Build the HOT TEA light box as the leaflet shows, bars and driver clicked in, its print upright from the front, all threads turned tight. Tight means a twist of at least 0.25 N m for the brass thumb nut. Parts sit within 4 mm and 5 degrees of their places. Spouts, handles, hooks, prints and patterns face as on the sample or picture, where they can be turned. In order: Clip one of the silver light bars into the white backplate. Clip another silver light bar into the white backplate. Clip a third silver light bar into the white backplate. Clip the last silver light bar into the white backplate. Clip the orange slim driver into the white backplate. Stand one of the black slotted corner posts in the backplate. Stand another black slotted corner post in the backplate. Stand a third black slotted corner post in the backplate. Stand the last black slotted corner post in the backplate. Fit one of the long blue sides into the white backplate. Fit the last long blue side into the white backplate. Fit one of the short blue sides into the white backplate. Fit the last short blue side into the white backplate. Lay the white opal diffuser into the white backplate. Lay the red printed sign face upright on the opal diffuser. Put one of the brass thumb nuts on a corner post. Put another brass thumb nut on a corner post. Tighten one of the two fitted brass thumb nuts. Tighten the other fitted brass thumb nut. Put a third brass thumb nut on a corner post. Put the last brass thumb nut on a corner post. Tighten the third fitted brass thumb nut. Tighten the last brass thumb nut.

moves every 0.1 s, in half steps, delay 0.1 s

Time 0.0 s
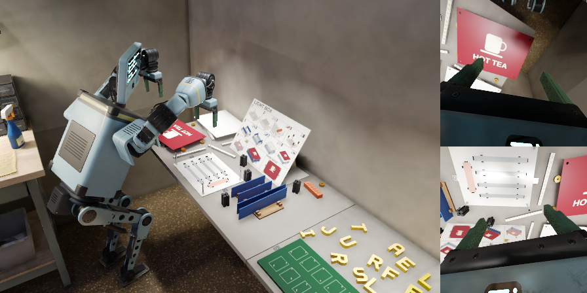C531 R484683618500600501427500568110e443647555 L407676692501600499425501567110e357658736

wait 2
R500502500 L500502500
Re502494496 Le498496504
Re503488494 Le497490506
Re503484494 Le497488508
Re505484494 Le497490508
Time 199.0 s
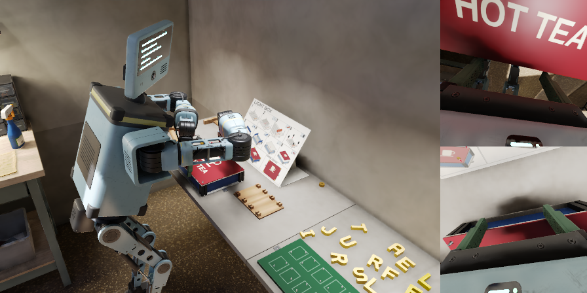C531 R513728615510599506554500416108e520667535 L458726580489599493555500416108e445673658

R498464498495500507500 L495464530502496498500
R498464500495500509500 L490464555502492498500
R498470500495500511500 L487470575502488500500
R498480500495500509500 L484480591502486498500
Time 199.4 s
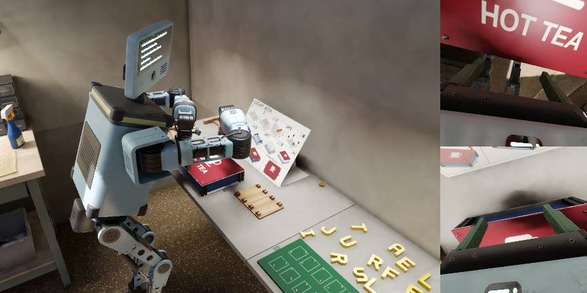C531 R513721614505600504554500416108e520664536 L457719586490599494557500418108e442669663

R498492498495500506500 L483488599504486498500
R498498498496500504500 L483490601504486498500
L483490601504486498500
L482490603504486498500
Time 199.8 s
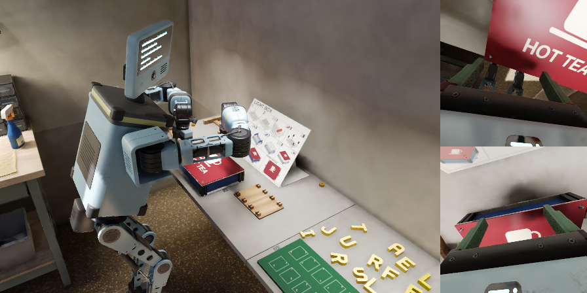C531 R512718614500600500554500416108e520664537 L453716607492600495566501424108e427667680

L480490602504486498500
L480490602504486496500e404486549
L482492603502486496500e401486541
L483492601502486498500
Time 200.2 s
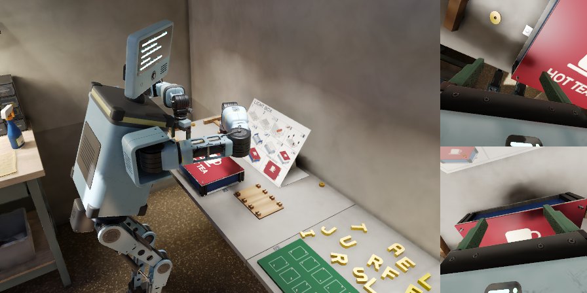C531 R512719614500600500554500416108e520664537 L449714629495600497573502432108e407665692

L482490603504484498500
L482492603504484498500
L482490603502486496500
L482490603502486496500
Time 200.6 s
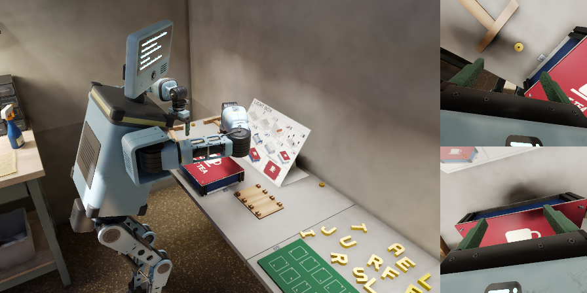C531 R512719614500600500554500416108e520663537 L445712651497600498580501441108e386664698

L483490599504486496500
L484492589504488498500
L488494573502490498500
L492496551502492498500
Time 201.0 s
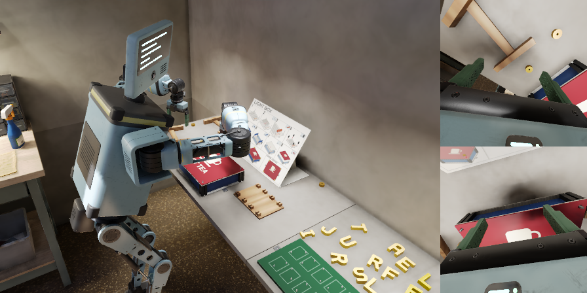C531 R512718614500600500554500416108e520663537 L441710672499600500586500449108e371663700

L494498532502494498500
L496498514
L500500504
hold
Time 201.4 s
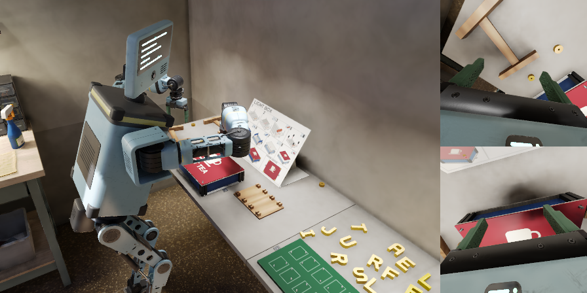C531 R512718614500600500554500416108e520663537 L440709680501600500588500453108e366664699

hold
B500501500
B499505500
B497512500
L498500502 B495519500
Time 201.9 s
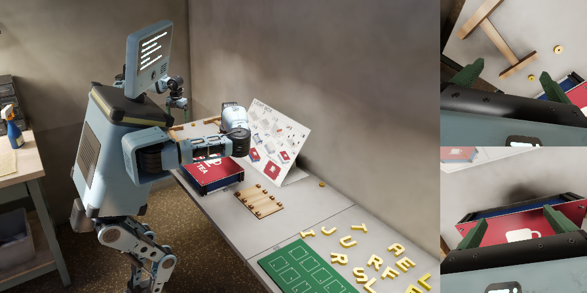C531 R512719614500600500554500416108e519663538 L440709680500600501588500453108e366664700

B493526500
B492530500
B492532500
B492531500
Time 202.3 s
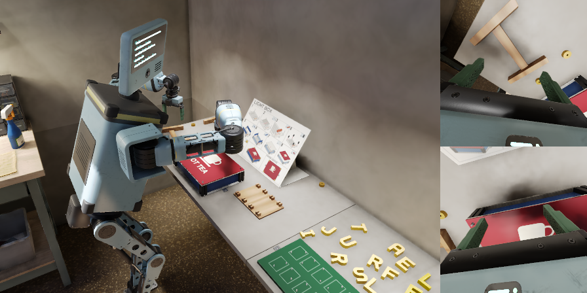C531 R504718622500600500554500416108e512663545 L432709687500600501588500453108e358663707

B493527500
B494522500
B496515500
hold
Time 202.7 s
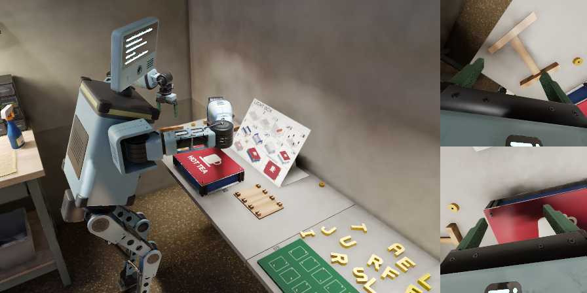C531 R495718630500600500554500416108e503663553 L422709696501600500588500453108e349663715

hold
hold
hold
hold
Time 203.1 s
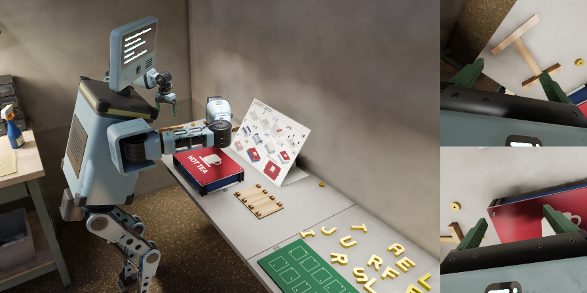C531 R494719631500600500554500416108e501663554 L422709696500600501588500453108e348663716

hold
hold
hold
hold
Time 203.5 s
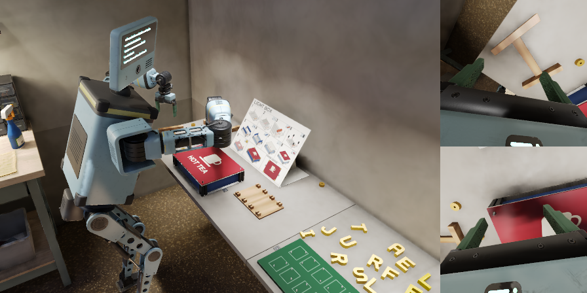C531 R494718631500600500554500416108e501663554 L422709697500600501588500453108e348663716

hold
R489498505500498500460
R477498509500496500460
R458498517500494500460
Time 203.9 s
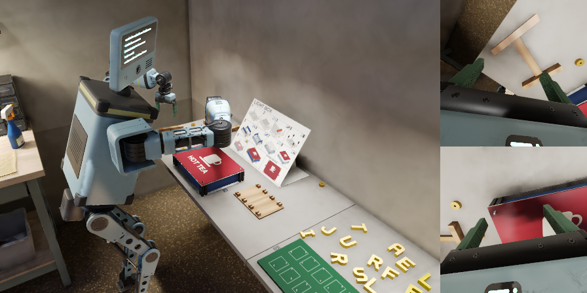C531 R492718632500600500555500416101e501663554 L422709697500600501588500453108e348663716

R437498525500490500460
R418502531500486500464
R407508536500484500500
R405518538500484500500e469506559
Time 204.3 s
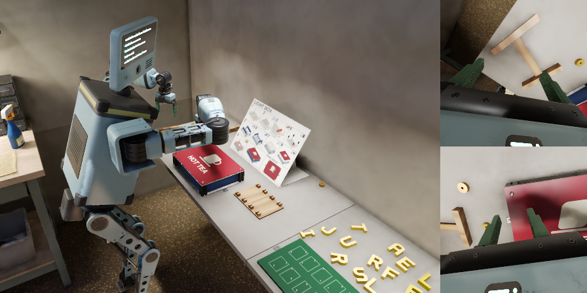C531 R478718637500600500561500421044e499664561 L422709697500600501588500453108e348663716

R405528538500484500500e467508557
R411536536500486500500
R418544533500488500500
R435542527500490500500
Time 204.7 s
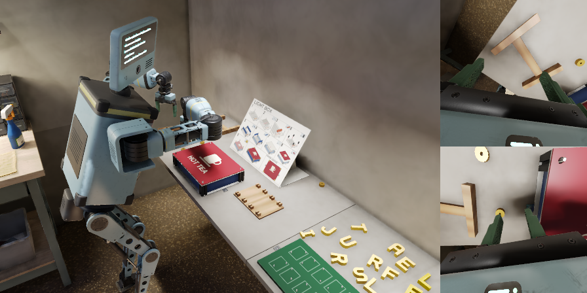C531 R459725645500600500570500428043e492666574 L422709697500600501588500453108e348664716

R454542519500492500500
R473532509
R487520505502498500500
R498508502
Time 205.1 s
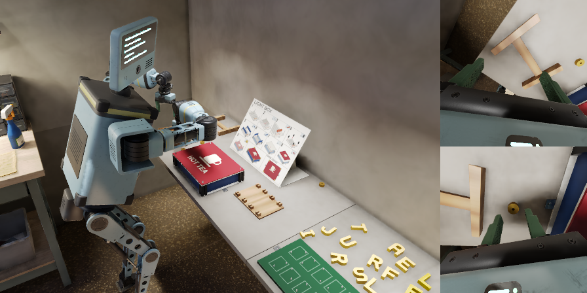C531 R450732649500600500573500432043e486671581 L422709697500600501588500453108e348664716

hold
hold
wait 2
R500506500
R500512498
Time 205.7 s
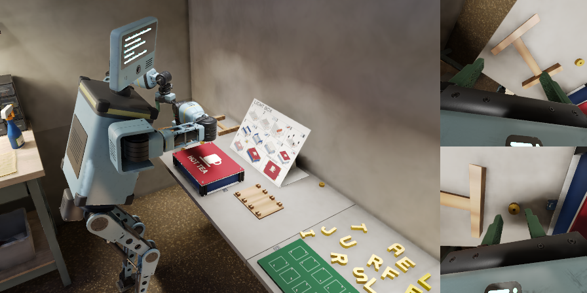C531 R449733649500600501573500432043e486672581 L422709697500600501588500453108e348664716

R500522498
R502530498
R500534500
R500532500500500502500
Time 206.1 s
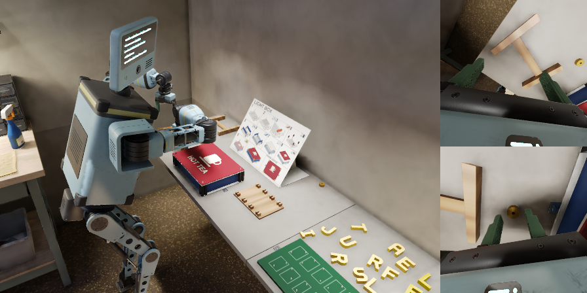C531 R450738649500600500573500432043e485674580 L422709697500600501588500453108e348664716

R500526500
R502516500
R500506500
R498502500
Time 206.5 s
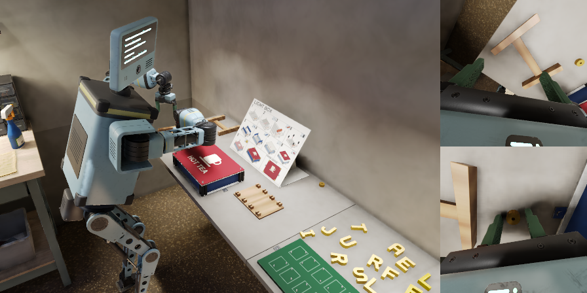C531 R450743649499600500573501432043e485678580 L422709697500600501588500453108e348664716

R498500500500500500460
R500500500500500500460
R500500500500500500464
hold
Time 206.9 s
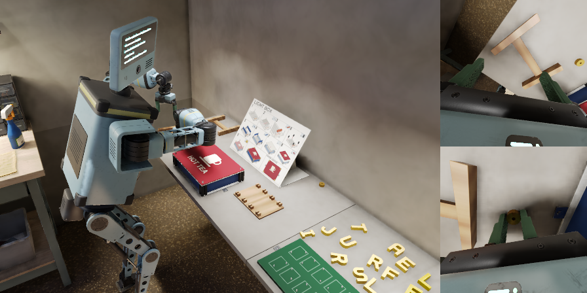C531 R449743649499600500573501432025e485678580 L422709697500600501588500453108e348664716

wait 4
R500488500
R502476500
R507454495e511466495
R514440487500498500500
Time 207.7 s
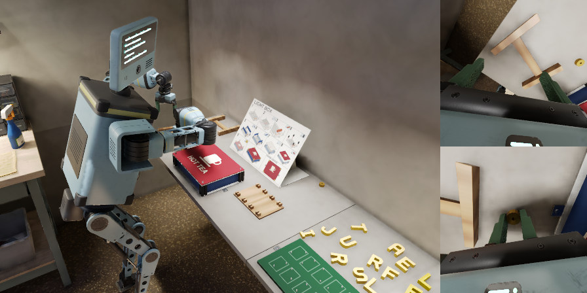C531 R450740649499600500573501432025e485677580 L422709697500600501588500453108e348664716

R531430473
R545434459498498500500
R560440446498496500500
R569448439
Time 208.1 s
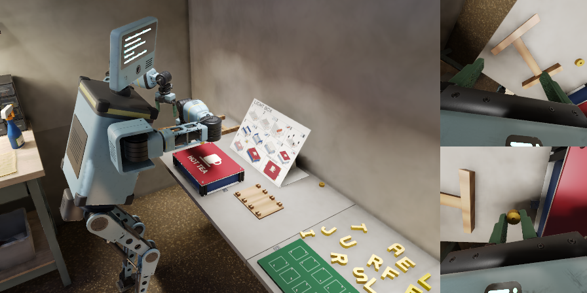C531 R457726642500600500574500433025e491668574 L422709697501600501588500453108e348664716

R574456436500496500500
R576460434e538474418
R576462432500496500500e534474415
R576466430498496500500e528480417
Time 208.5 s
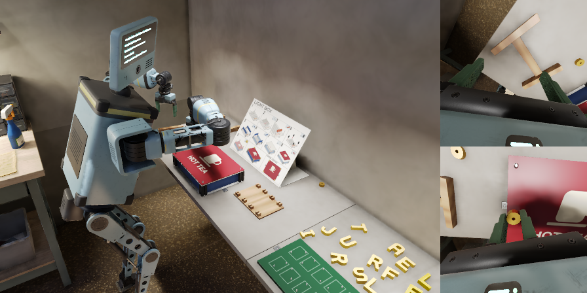C531 R473716628500600501576501435025e500663558 L422709697501600501588500453108e348663716

R578472430498496500500e521488418
R580472431e518488413
R581480429500496500500e512492415
R581486429e507496418
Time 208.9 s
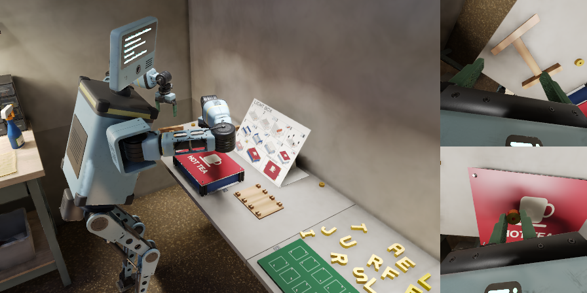C531 R490710613500600500578500437025e505659539 L422709697500600500588500453108e348663716

R580486431500496500500e503494424
R581496429498496500500
R583496429498496500500
R581504429500496500500
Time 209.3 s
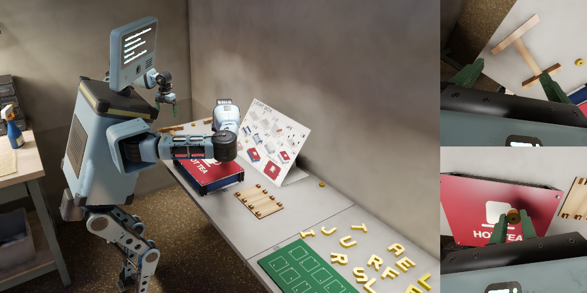C531 R507708597500600500580500440025e506659522 L422709697501600501588500453108e348664716

R576512432500496500500
R567516441e493504457
R551520456e494502467
R533522472500498498500
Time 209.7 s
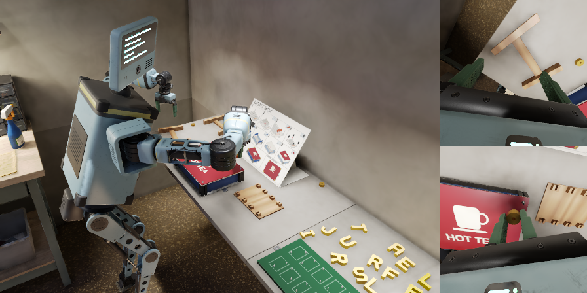C531 R523711584499600500581500441025e504661510 L422709697501600501588500453108e348663716

R518520486
R507514495
hold
R500502500
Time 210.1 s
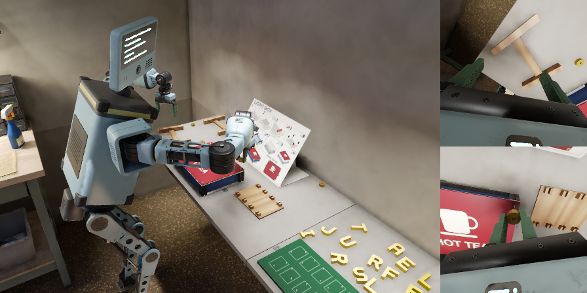C531 R526715581500600500582500442025e504662507 L422709697501600501588500453108e348664716

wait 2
R500506500
R500512500
R498520500
R498526500498500502500
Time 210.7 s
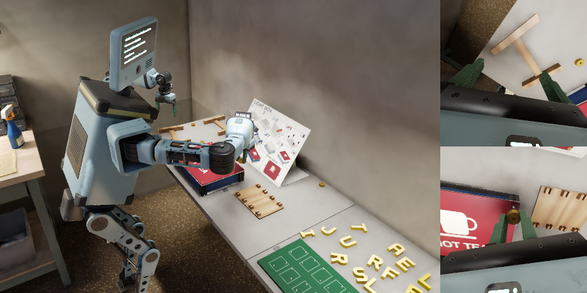C531 R526716581500600500581500442025e504663507 L422709697500600501588500453108e348664716

R498528500
R500526500
R500520500
R500514500
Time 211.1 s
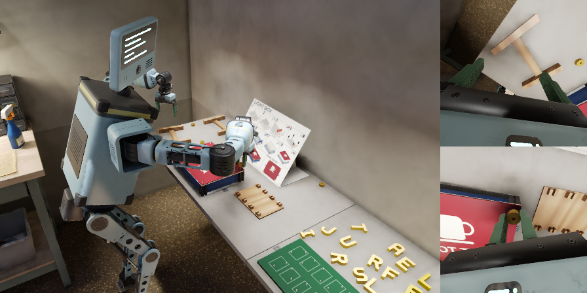C531 R526721581499600499581500442025e504665507 L422709697500600501588500453108e348664716

R500510500
R500510500
R500508500
R500506500
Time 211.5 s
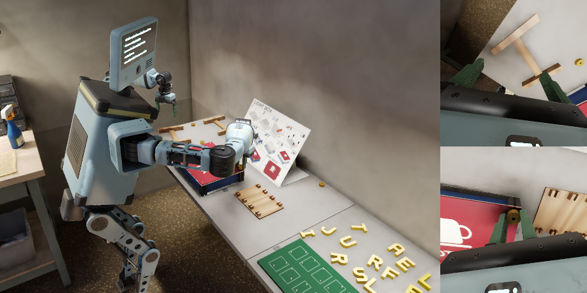C531 R526724581499600499581500442025e504666507 L422709697500600501588500453108e348664716

hold
hold
L507504507500496500460
L517510514500492500460
